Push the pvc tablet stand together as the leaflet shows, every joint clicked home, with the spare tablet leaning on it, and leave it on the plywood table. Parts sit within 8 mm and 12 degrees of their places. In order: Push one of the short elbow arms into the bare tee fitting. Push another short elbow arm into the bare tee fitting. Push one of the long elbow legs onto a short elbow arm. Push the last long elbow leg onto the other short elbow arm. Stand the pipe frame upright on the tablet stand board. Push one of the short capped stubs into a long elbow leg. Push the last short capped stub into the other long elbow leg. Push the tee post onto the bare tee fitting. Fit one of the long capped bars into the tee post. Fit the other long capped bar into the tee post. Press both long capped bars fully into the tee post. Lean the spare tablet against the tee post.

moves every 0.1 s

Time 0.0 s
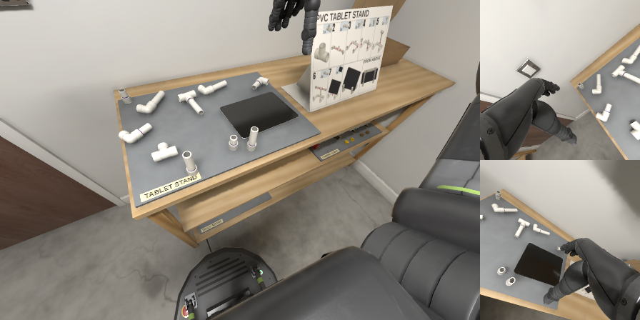C555 R527529340500600500463500593096t515488623i521606624m504606625r487607622l472604602e603520302 L415522326500600500538500407096t515512623i521394624m504394625r487393622l472396602e391515245 E478546

R500499499 L500499499
E510495
E535483
E563469
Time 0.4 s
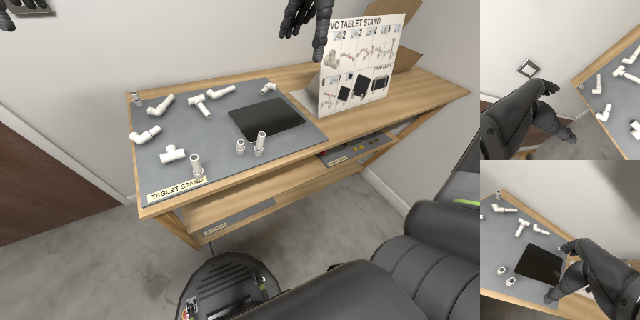C553 R535530338500600500470500595096t515488623i521606624m504606625r487607622l472604602e608520294 L423523332500600500530500405096t515512623i521394624m504394625r487393622l472396602e392515253 E482544

E580460
E576462
E551474
hold
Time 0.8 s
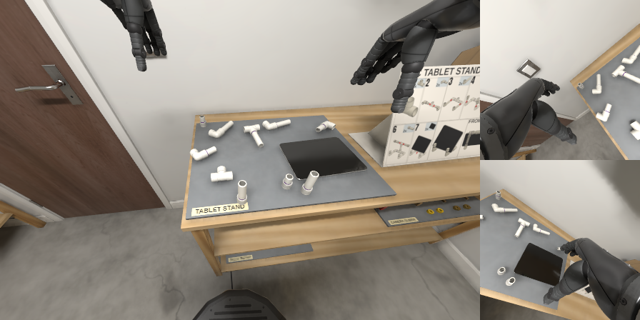C546 R564533323500600500497500600096t515488623i521606624m504606625r487607622l472604602e622523261 L454525347500600500503500400096t515512623i521394624m504394625r487393622l472396602e403518280 E498536

hold
hold
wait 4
Lr500502500
Li501500500m501500500r500520501l501508504
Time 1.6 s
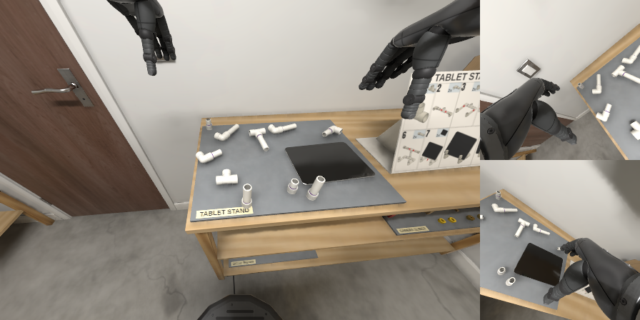C545 R567533320500600500500500600096t515488623i521606624m504606625r487607622l472604602e623524256 L459526348500600500500500400096t515512623i521394624m504394625r488395622l472396602e405519283 E500535

Li502500500r501551487l503537506
Li502500500m502500500r502561457l507561486
Lr502540448l506552460
Lr502514464l504525456
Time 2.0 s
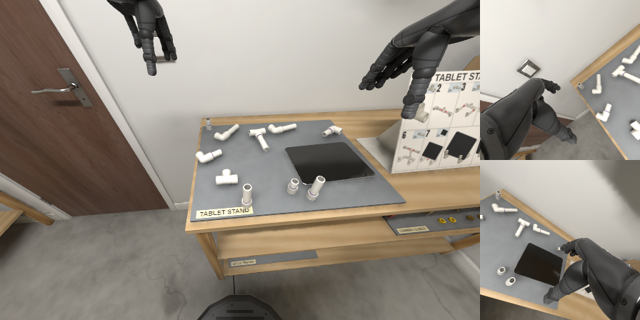C545 R567533320500600500500500600096t515488623i521606624m504606625r487607622l472604602e623524256 L459526348500600500500500400096t515512623i523394624m506394625r490460575l479461578e405519283 E500535

hold
Lr500500498
Lr500499496l500499496
Rr500499500 Lr500500498l501500498
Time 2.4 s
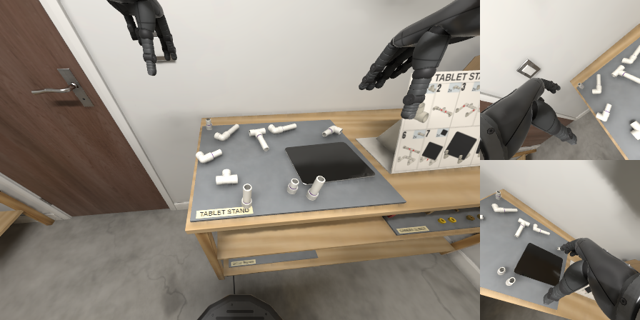C545 R567533320500600500500500600096t515488623i521606624m504606625r487607622l472604602e623524256 L458526348500600500500500400096t515512623i523394624m506394625r490460567l479461561e405519283 E500535

Ri501500500m501500500r500480501l501492504 Lr500500498l500500498
Ri502500500m502500500r501448487l503463506 Lr500500499
Ri502500500r502438457l507439486
Rr502460447l506448460
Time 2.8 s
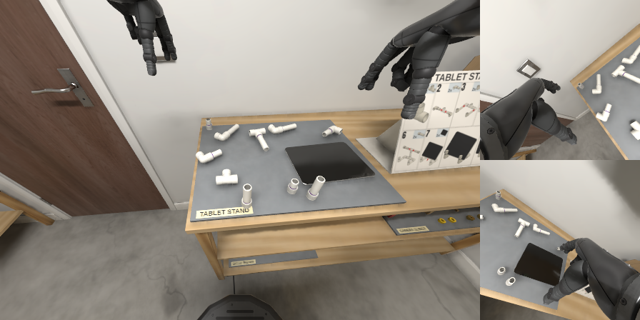C545 R567533320500600500500500600096t515488623i523605624m506606625r489544593l477550599e623524256 L458526348500600500500500400096t515512623i523394624m506394625r490460566l478461560e405519283 E500535

Rl504475456
Rr501499488l500497472
Rr500500498l500500492
Rr500500498l501500498
R498499498500500501500r500501497l501500498
